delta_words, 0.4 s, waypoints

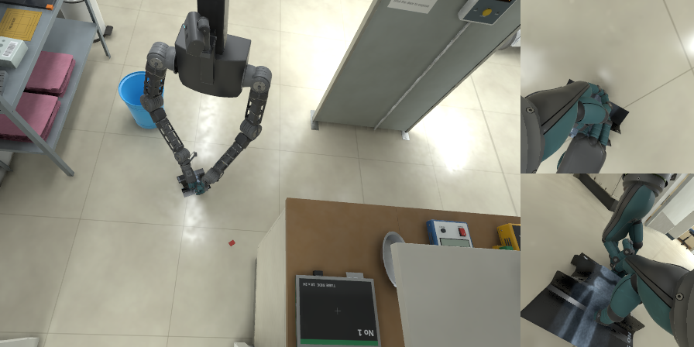R -160 1894 782, 2 100 -2, 43 -2 -90, 58, tips 15 9 124, 21 83 126, 4 82 126, -12 83 122. L -156 1845 717, -88 47 -2, -47 -88 -1, 0, tips 33 -78 94, 29 -111 121, 6 -40 64, -10 -37 59. Base. Camera 1910, 13 90 42, 99 -15 0

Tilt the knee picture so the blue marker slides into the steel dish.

R down 1 away 1 close 7t500505500i500498500m500499500r500496500 L left 3 down 1 away 8 tipaway 1t499500500i498497499m500500500r500500501 B501500500
